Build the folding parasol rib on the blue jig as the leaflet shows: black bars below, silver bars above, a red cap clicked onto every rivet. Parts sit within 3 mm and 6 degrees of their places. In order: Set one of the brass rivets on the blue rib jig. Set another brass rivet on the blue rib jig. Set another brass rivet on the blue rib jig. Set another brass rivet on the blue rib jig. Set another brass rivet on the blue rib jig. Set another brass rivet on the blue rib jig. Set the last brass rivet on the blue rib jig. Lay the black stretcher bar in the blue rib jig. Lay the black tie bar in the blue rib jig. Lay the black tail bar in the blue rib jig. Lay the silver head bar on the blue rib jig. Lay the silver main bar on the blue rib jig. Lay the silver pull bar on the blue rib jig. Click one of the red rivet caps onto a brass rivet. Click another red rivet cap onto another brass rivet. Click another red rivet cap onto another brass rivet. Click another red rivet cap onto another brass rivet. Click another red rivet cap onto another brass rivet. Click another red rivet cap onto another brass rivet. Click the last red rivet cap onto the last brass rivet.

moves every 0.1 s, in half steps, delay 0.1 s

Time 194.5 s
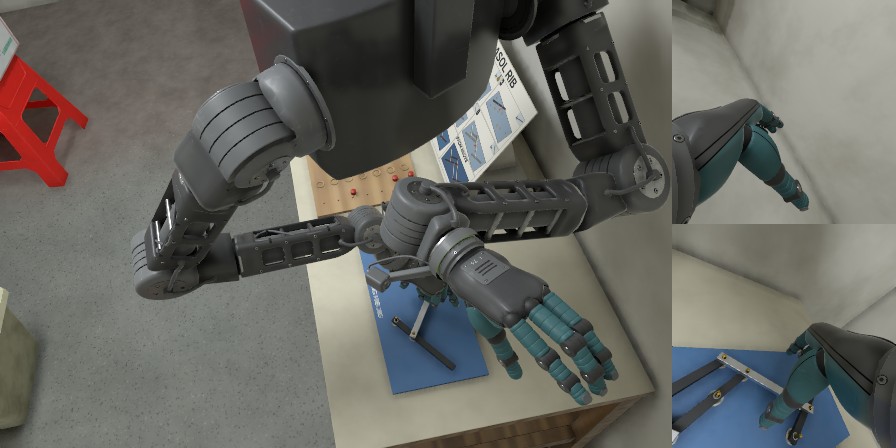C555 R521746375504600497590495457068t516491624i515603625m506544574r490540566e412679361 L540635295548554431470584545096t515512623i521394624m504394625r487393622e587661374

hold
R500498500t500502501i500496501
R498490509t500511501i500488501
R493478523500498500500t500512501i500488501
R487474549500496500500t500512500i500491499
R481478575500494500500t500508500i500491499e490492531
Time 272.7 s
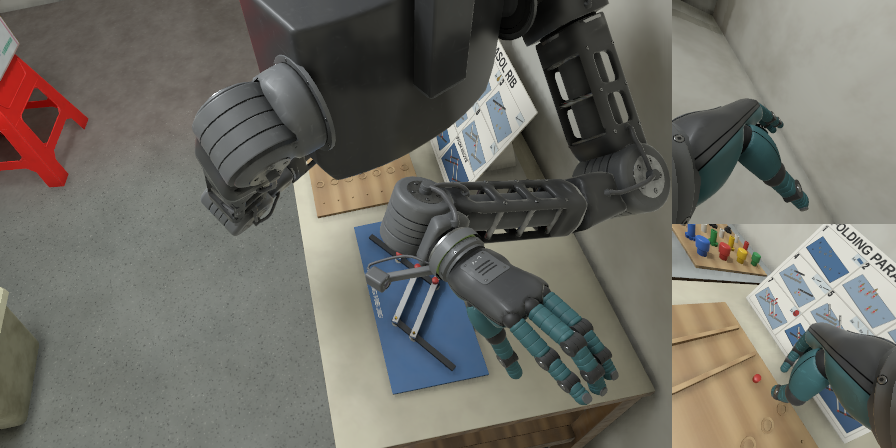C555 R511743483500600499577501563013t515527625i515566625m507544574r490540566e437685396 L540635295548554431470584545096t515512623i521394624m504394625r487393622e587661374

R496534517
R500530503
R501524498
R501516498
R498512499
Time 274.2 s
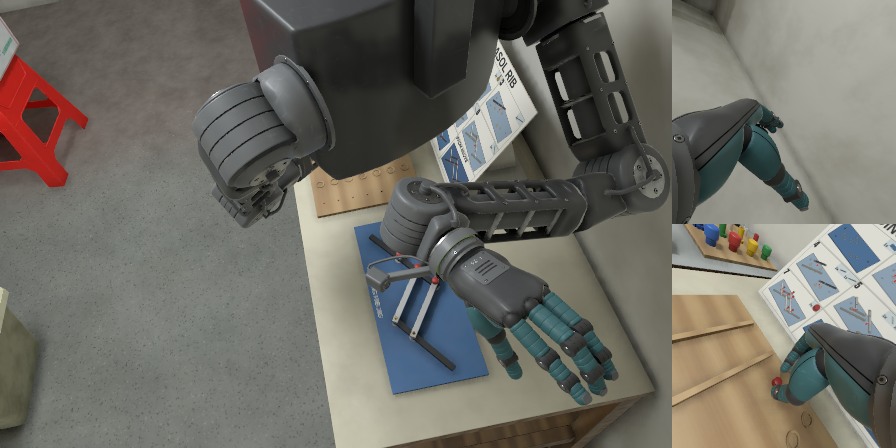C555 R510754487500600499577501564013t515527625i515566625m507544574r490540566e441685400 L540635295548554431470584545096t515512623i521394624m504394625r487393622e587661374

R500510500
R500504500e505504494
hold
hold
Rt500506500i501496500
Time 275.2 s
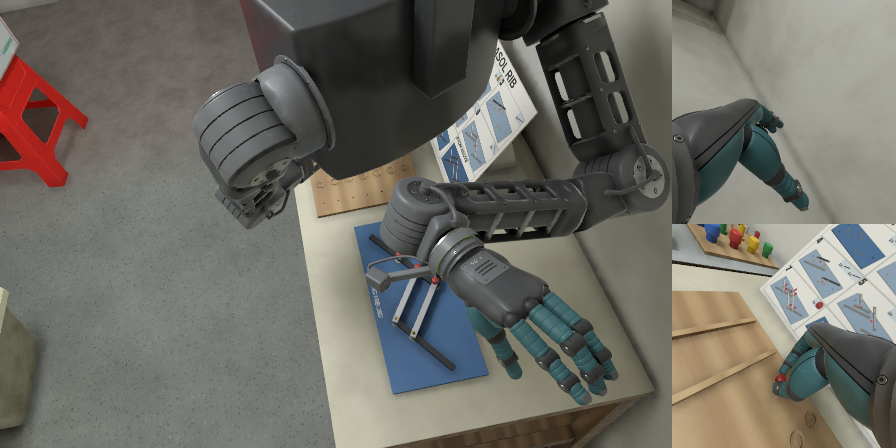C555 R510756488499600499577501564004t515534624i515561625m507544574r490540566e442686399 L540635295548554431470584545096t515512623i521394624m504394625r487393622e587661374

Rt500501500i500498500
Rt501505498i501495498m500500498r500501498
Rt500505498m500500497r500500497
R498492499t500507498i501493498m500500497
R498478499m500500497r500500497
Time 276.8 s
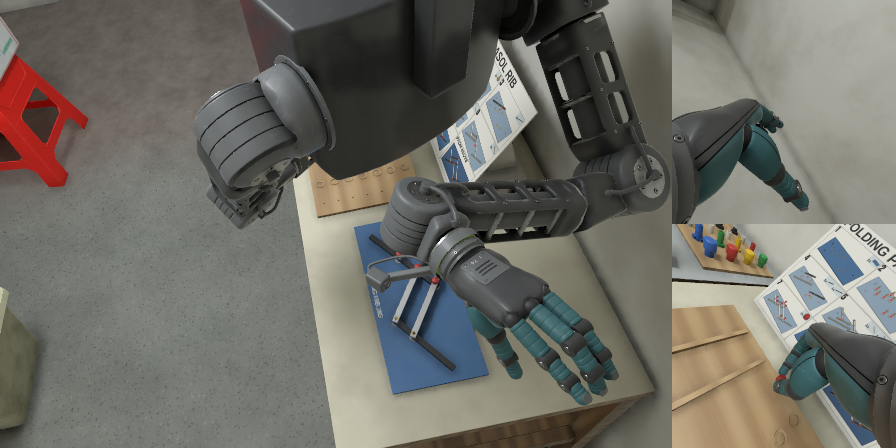C555 R510745487500600499577501564002t515535625i516559625m507544568r490541561e439685399 L540635295548554431470584545096t515512623i521394624m504394625r487393622e587661374

R497468424500506500500
R495480401500508500500e460510429
R493488391500510500500
R494494387498512499500
R492498389498514499500
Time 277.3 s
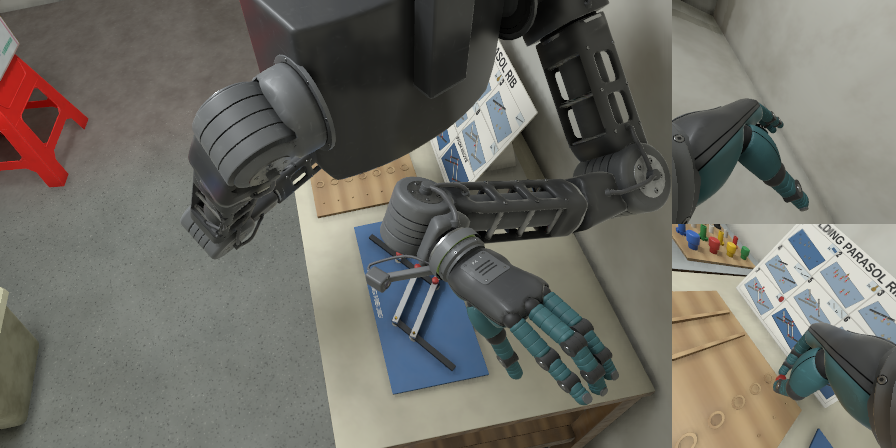C555 R508738463500600500581500558002t515535625i516559625m507544568r490541561e429686385 L540635295548554431470584545096t515512623i521394624m504394625r487393622e587661374

R494500390500518500500t501506498
R495500388500520500500t501507498i501494498r500500499
R494502387498522499500t501506499i501495499
R492502389498524499500t501506498i501494498m500500499e461476435
R492502389498524499500
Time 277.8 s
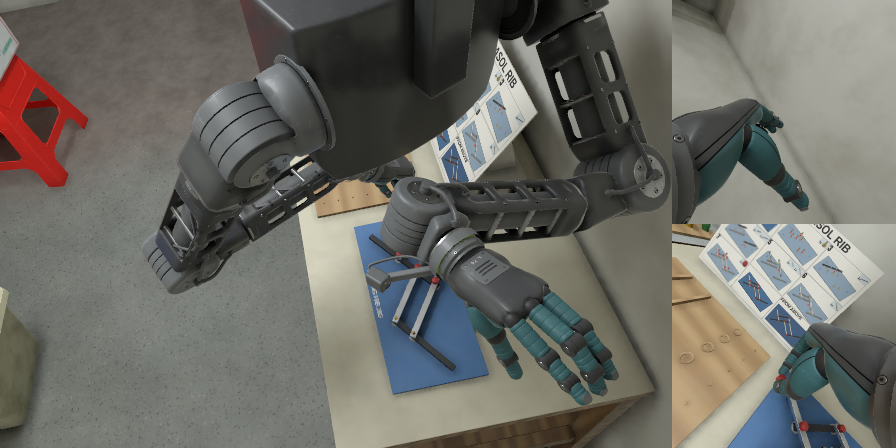C555 R507738433501600500590499543002t515535625i516559626m507544568r490541560e417682366 L540635295548554431470584545096t515512623i521394624m504394625r487393622e587661374

R495502388498524499500t501506498
R492500389500524500500t501505499i500496499
R492500389500522500500m500500501
R494502387498520499500
R495504388498520499500i501495499
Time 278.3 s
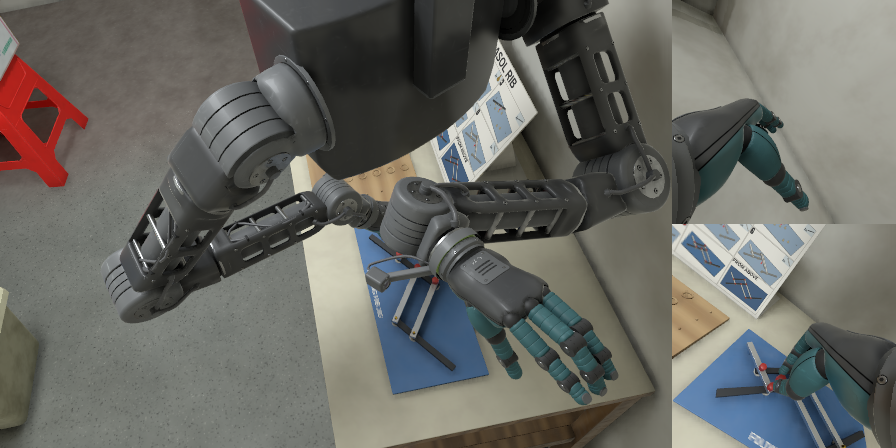C555 R506738402501600500597499523002t516535625i516559626m507544567r490541560e408673349 L540635295548554431470584545096t515512623i521394624m504394625r487393622e587661374

R494506390500516500500
R493508391500514500500
R494512403498512499500
R495516420497510500500
R497522442
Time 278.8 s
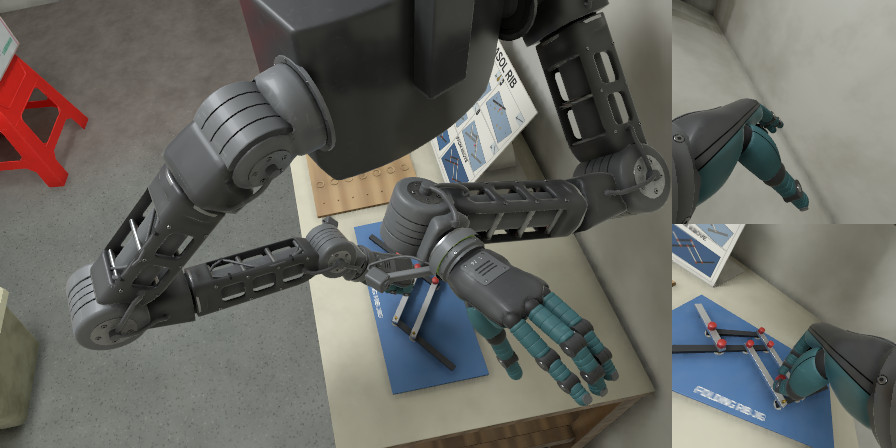C555 R504740374502600499600498509002t516535625i516559626m507544568r490541560e403662335 L540635295548554431470584545096t515512623i521394624m504394625r487393622e587661374

R500526463500504500500
R500526482
R500522494
R500516500e505506497
R499512502
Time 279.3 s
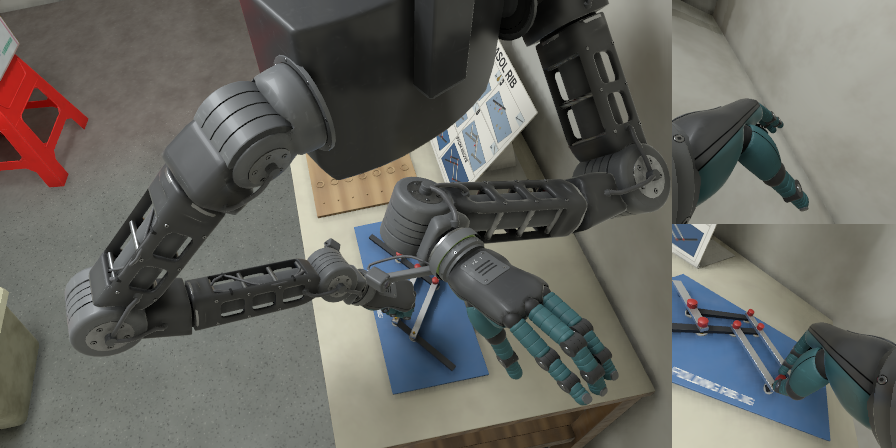C555 R504746367502600499600498506002t516535625i516559626m507544568r490541560e403660332 L540635295548554431470584545096t515512623i521394624m504394625r487393622e587661374

hold
R500502500
hold
hold
R502504501498500499500
R502508501
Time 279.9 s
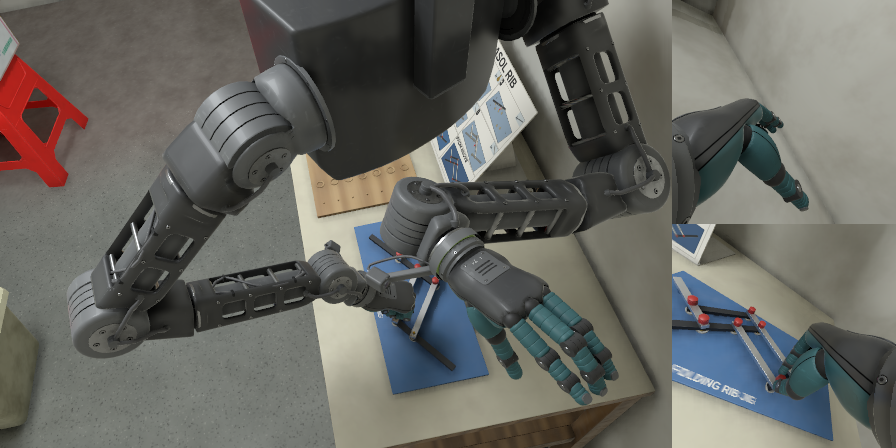C555 R504747367502600499600498506002t516535625i516559626m507544568r490541560e404661332 L540635295548554431470584545096t515512623i521394624m504394625r487393622e587662374

R502510501497500500500
R500510500
R500510500
R500506500
hold
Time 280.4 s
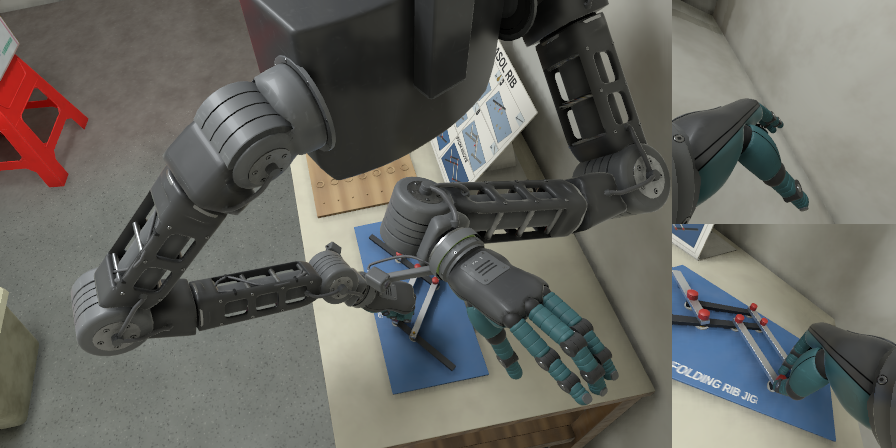C555 R504750367502600497600498507002t516535625i516559626m507544568r490541560e404663333 L540635295548554431470584545096t515512623i521394624m504394625r487393622e587662374

hold
hold
Rt500504499i500496499r500500501
R500502500t500501500i500498500r500500501
Rt500499500i500501500r500500499
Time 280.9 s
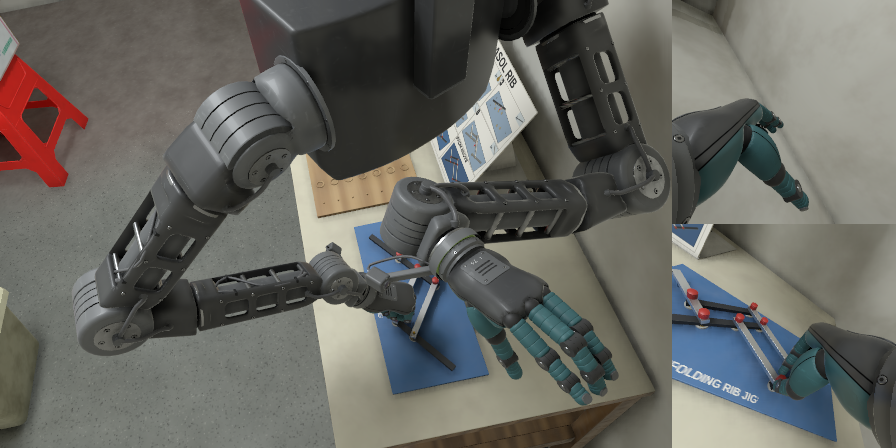C555 R504750367502600498600498507002t515535625i516559626m507544568r490541560e404663333 L540635295548554431470584545096t515512623i521394624m504394625r487393622e587662374

Rt500497500i500503500r500500499
Rt500496500i500504500
hold
Ri500502500m500500502r500500503
Rr500499504
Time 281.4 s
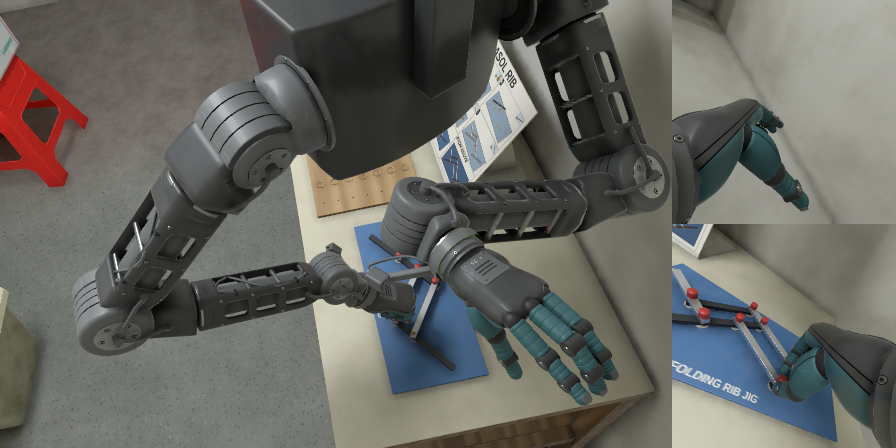C555 R504750367502600498600498507008t515531625i516563626m507544568r490541559e405663333 L540635295548554431470584545096t515512623i521394624m504394625r487393622e587662374

Ri500500499r500499505
Rm499500502
R500498500r500500502
R500492500i499500500m500500502
R500484500t500506499i500497500m500499503r500500501
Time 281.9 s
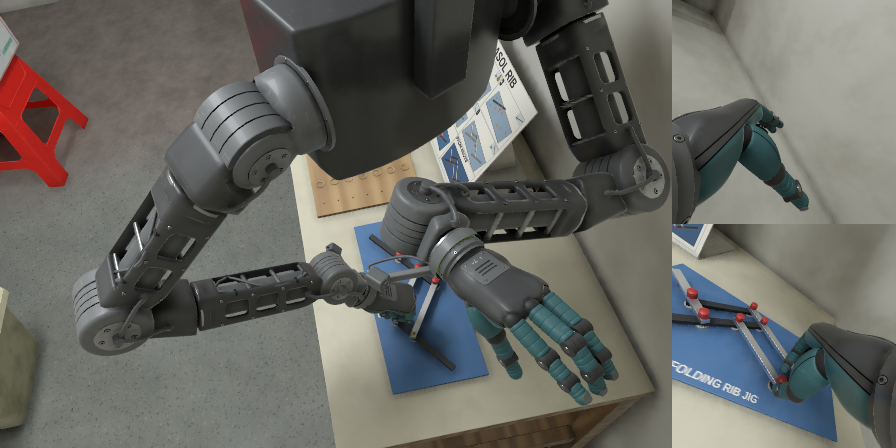C555 R504750367502600498600498507008t515530625i516563625m506544571r490540565e405663333 L540635295548554431470584545096t515512623i521394624m504394625r487393622e587662374

R500482500503500503500i500496500
R500484500505500504500t500506500i500496500m500500502
R501490498503500503500t500504500i500496500
Rt500503500i501496500
Rt500504500i501495500
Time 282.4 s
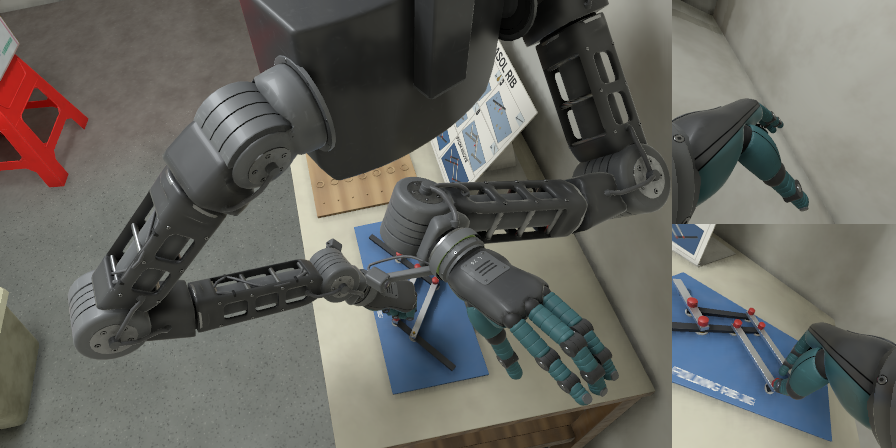C555 R504746367500600500600500506000t515537624i516559625m506544574r490540566e404661331 L540635295548554431470584545096t515512623i521394624m504394625r487393622e587662374

Rt500504500i501495500
Rt500504500i500495500
Rt500501500
Rt500506498i501494498m500500499r500500499
R501504498t501511496i502490496m500500497r500500497
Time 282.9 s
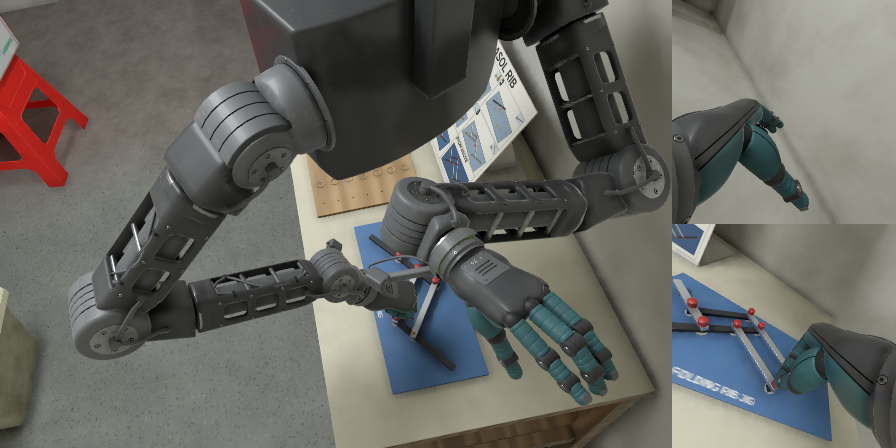C555 R504746367500600500600500506000t515541625i516553626m506544574r490540566e404661331 L540635295548554431470584545096t515512623i521394624m504394625r487393622e587662374

R501506496
R501506496t500505499i500496499m500500497r500500497
R501506498m500500497r500500497
R500508500m500500497r500501498
R497510500i501496498r500501498
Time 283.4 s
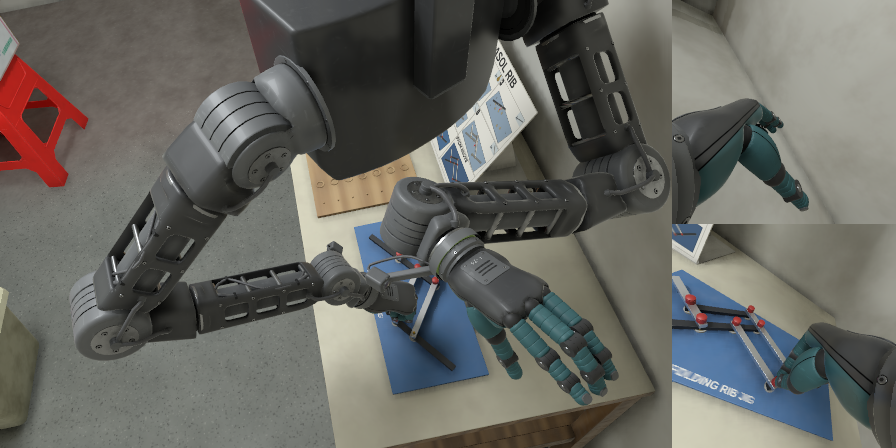C555 R504748366500600500600500506000t515542625i516553626m506544570r490540562e405662331 L540635295548554431470584545096t515512623i521394624m504394625r487393622e587662374

R494512500t501508497i502492497
R492516501t501513495i502488495m500500498r500501498
R492520501m500500497r500501498
R493522499r500501498
R493522499m500500497r500501498
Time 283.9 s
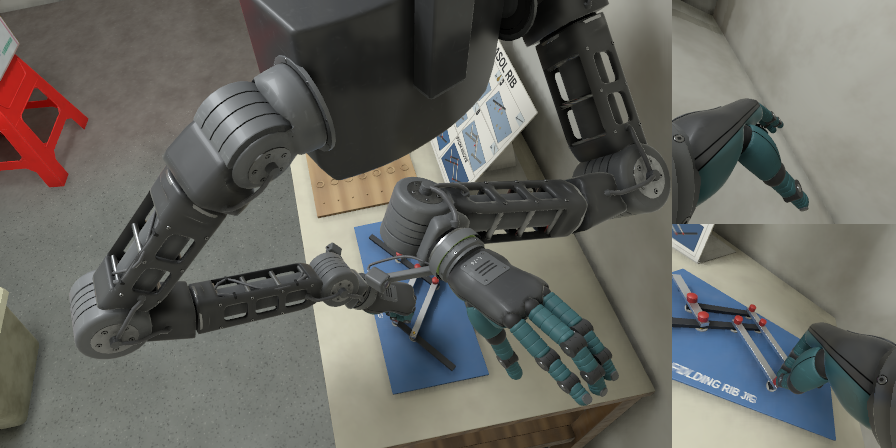C555 R504749367501600500600499506000t514543624i516553626m506544567r490542559e404662332 L540635295548554431470584545096t515512623i521394624m504394625r487393622e587661374

R491522498t502511496r500501498
hold
Rm500501498
hold
hold
R496514499t503514495i503484494
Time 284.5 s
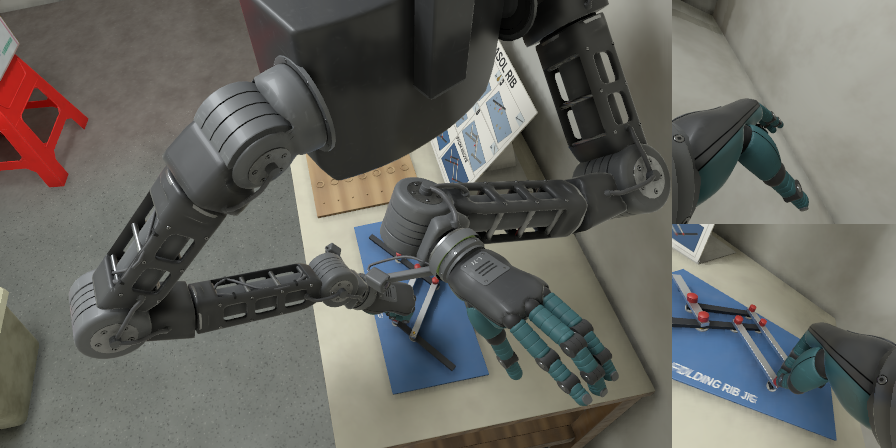C555 R504749367501600500600499506000t514543624i516553626m507545563r490543556e404662332 L540635295548554431470584545096t515512623i521394624m504394625r487393622e587662374

R498504499t504523490i505475489m500500501
R501496498t505529486i506470484
R503488500
R501476508t504518491i504480490m500499503r500499502
R497468521t503498498i500499497m500500506r500499505
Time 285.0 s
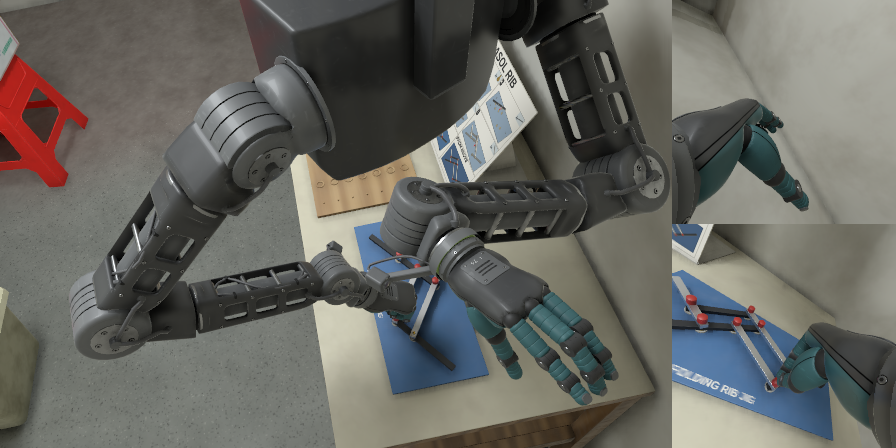C555 R504747367500600500600500506000t513544624i517552625m507545563r490543556e404662331 L540635295548554431470584545096t515512623i521394624m504394625r487393622e587662374

R488470548500498500500t502485500i498513500m500500506r500497507
R481476575500494500500t501484501i498514500m500500505r500498507
R476484596500492500500r500499505
R476490606500492500500t500494501m500500502e493516549
R476494608500490500500m500500502
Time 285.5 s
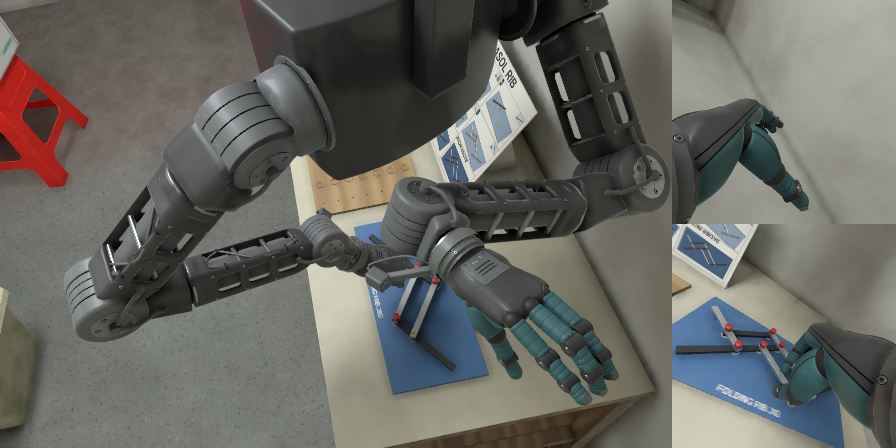C555 R500740385500600500599500511012t514528624i515565625m507544571r490540565e401662338 L540635295548554431470584545096t515512623i521394624m504394625r487393622e587662374

R475498607500488500500
R475500607500486500500m500500502
R475500607500484500500
R476500608500480500500m500499501
R475500607500478500500e508518546
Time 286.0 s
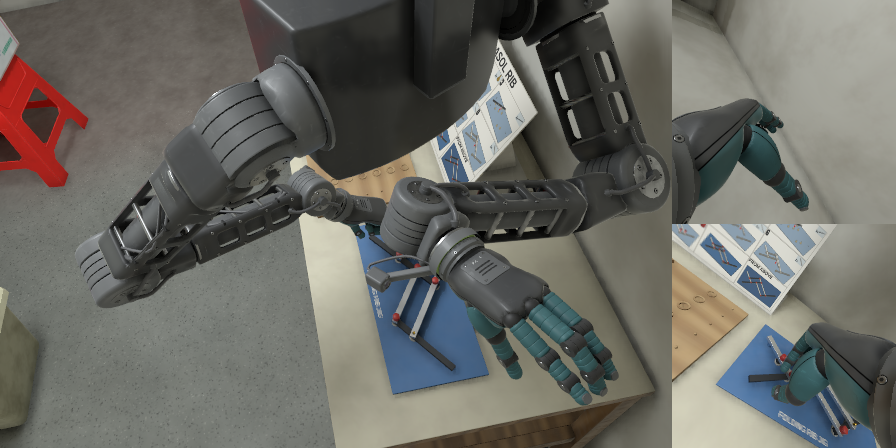C555 R493740414500600499597500523013t515527625i515566625m507544574r490540566e400666353 L540635295548554431470584545096t515512623i521394624m504394625r487393622e587661374

R475500607502480501500e512518544
R475498607502480501500
R475498607500478500500
R475500607500478500500
R475500607502480501500
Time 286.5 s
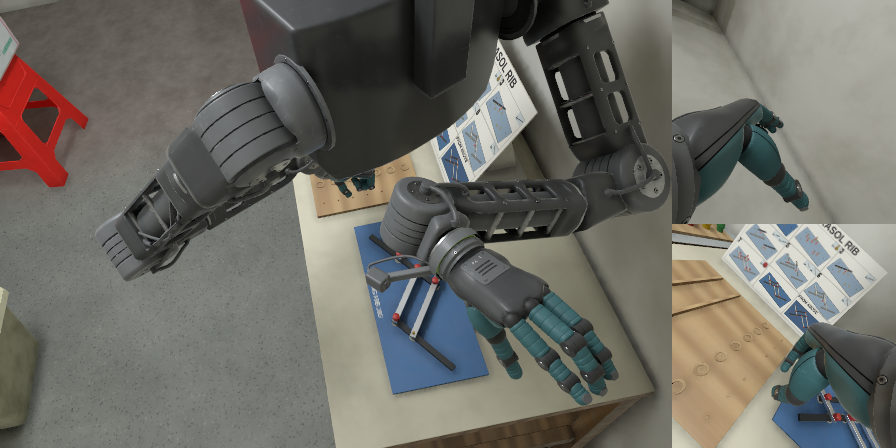C555 R486740443500600499591500542013t515527625i515566625m507543574r490540566e403670367 L540635295548554431470584545096t515512623i521394624m504394625r487393622e587661374

R476500608502480501500
R475500607501482498500e523512556
R475498607501484498500
R475500607502486501500
R476502608502486501500
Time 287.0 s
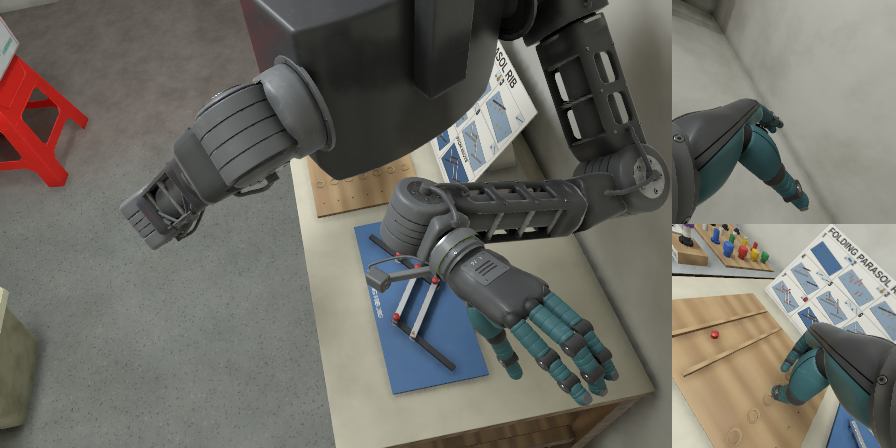C555 R478740472500600499582500557013t515527625i515566625m507543574r490540566e408673383 L540635295548554431470584545096t515512623i521394624m504394625r487393622e587662374

R475506607502490501500
R476510603500492500500
R479516590500494500500
R484522571502496501500e541502545
R491530542
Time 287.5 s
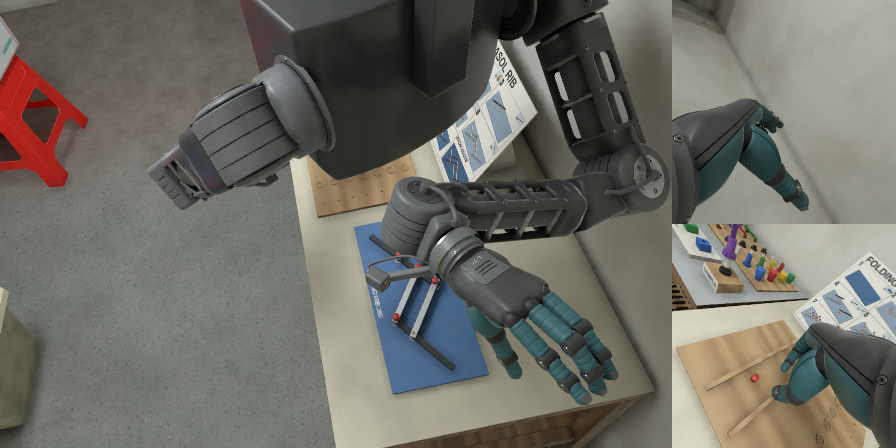C555 R472743499500600499577500563013t515527625i515566625m507543574r490540566e417671402 L540635295548554431470584545096t515512623i521394624m504394625r487393622e587661374

R497536516
R499532504
R499524502
R500516500
R500512500
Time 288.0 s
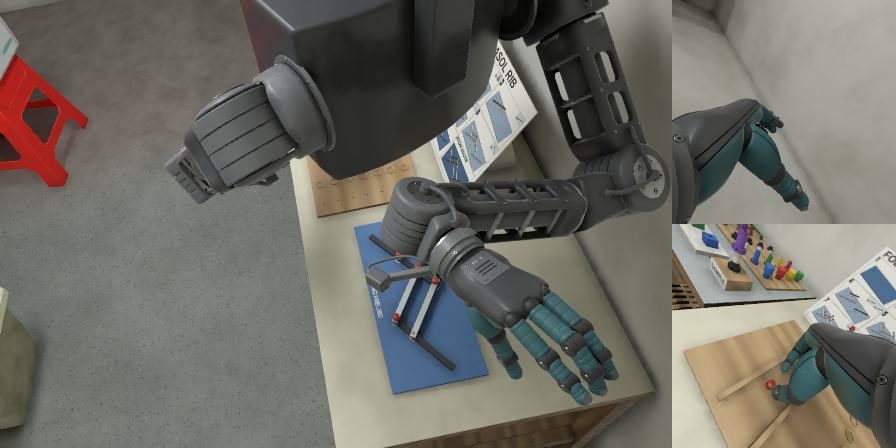C555 R471750503500600500577500564013t515527625i515566625m507543574r490540566e423673406 L540635295548554431470584545096t515512623i521394624m504394625r487393622e587661374

R500508500
hold
hold
R499504502
R497512503
R497516503
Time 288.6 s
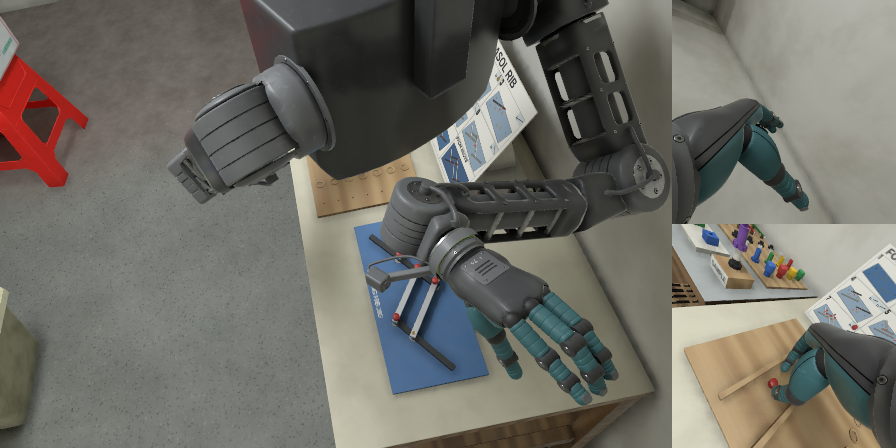C555 R471752503500600500577500564013t515527625i515566625m507543574r490540566e424674406 L540635295548554431470584545096t515512623i521394624m504394625r487393622e587661374

R497518503
R497516500
R498510499
R500504500
hold
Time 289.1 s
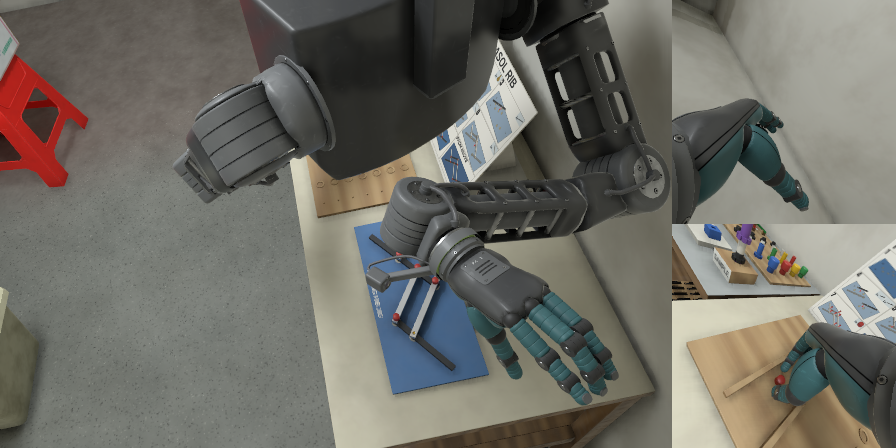C555 R470756503500600500577500564013t515527625i515566625m507543574r490540566e426674407 L540635295548554431470584545096t515512623i521394624m504394625r487393622e587661374

Rt500506500i500496501
hold
Ri501495500
Rt500505500i501492500
Rt500505500
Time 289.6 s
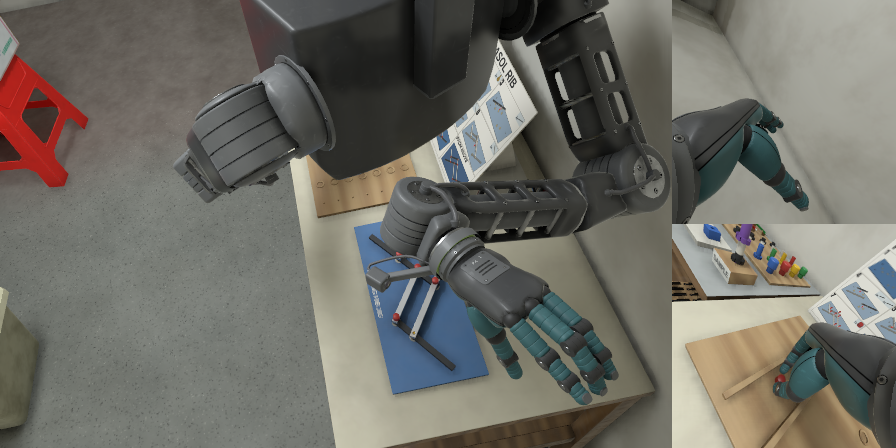C555 R470756504500600500577500564006t515533625i515563626m507543574r490540566e426674407 L540635295548554431470584545096t515512623i521394624m504394625r487393622e587661374

Rt500505500i501493500
Rt501502499i501494498
Rt501506498i502490497m500500498r500500498
R497498497m500500497r500500497
R498486499t501509498m500500497
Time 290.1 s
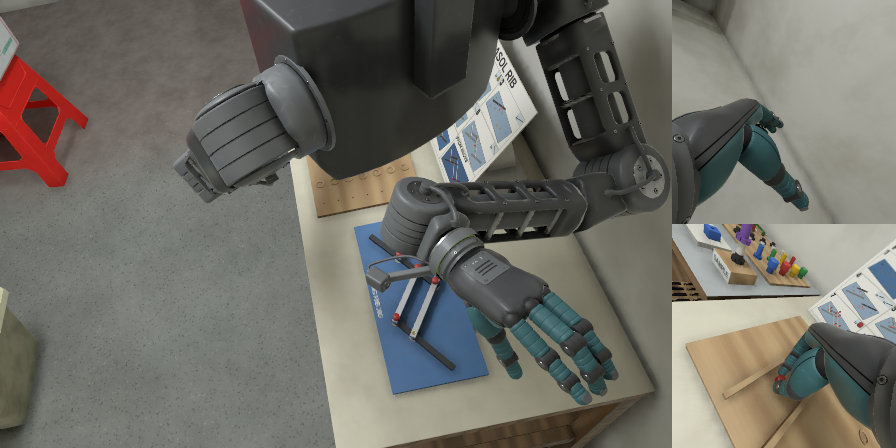C555 R470756504500600500577500564002t515534625i516558626m507543573r490540565e426674407 L540635295548554431470584545096t515512623i521394624m504394625r487393622e587661374

R500474500t500507498i500494498m500500497r500500497
R500464500t500506498m500500497
R500466500r500501498
R500474500
R500486500
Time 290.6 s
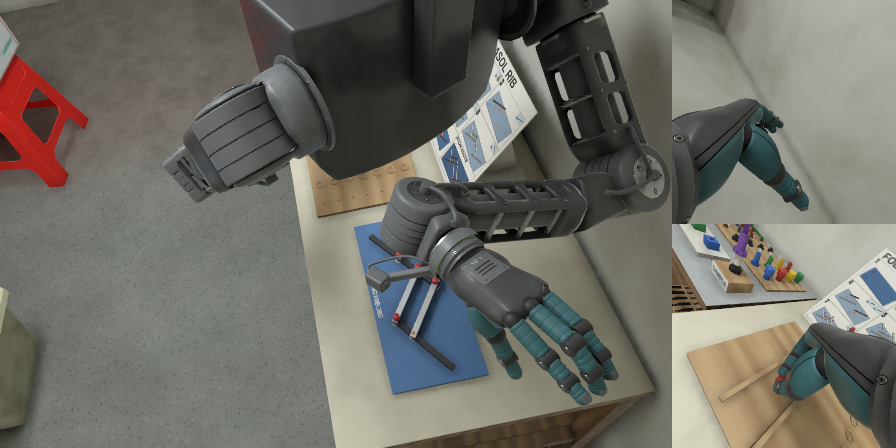C555 R470749503499600500577500564002t515534625i516558626m507544569r490541561e422673406 L540635295548554431470584545096t515512623i521394624m504394625r487393622e587661374

R500494500
hold
hold
hold
R502484494
R503468484
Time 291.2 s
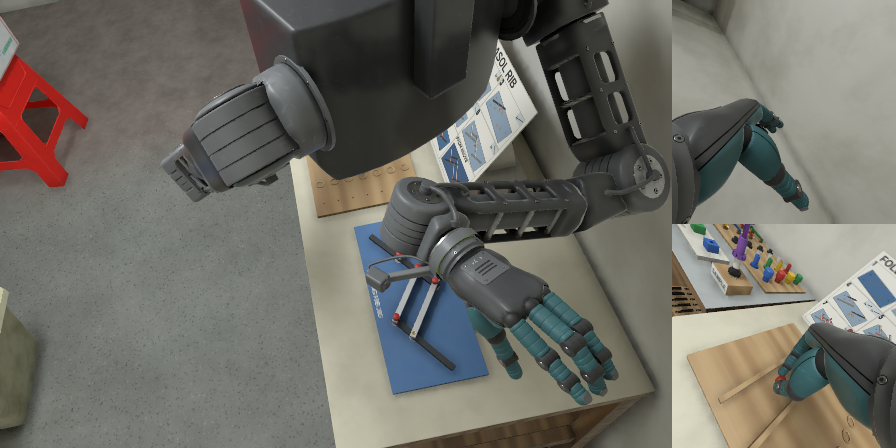C555 R470747503500600500577500564002t515534625i516558626m507543568r490541561e421672406 L540635295548554431470584545096t515512623i521394624m504394625r487393622e587661374

R509464458500502500500
R517468431498504499500
R525478409498506499500e464508438
R529486398500508500500e469510432
R531494395500510500500e470506433
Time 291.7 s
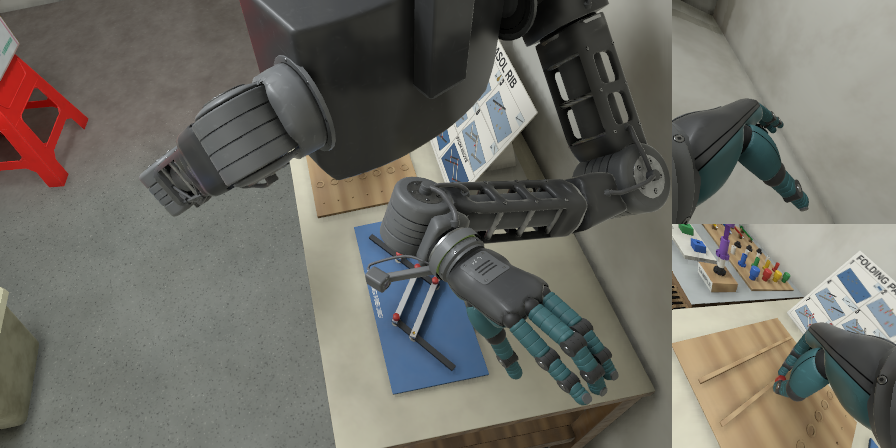C555 R474739490500600500579500562002t515534625i516558626m507543568r490541561e413672396 L540635295548554431470584545096t515512623i521394624m504394625r487393622e587661374

R530498397498514499500e474502438
R528500396498516499500t501507498
R530500394498518499500t501508498i501493498m500500499r500500499
R528500396500520500500t501506499i501494499
R530502397500520500500
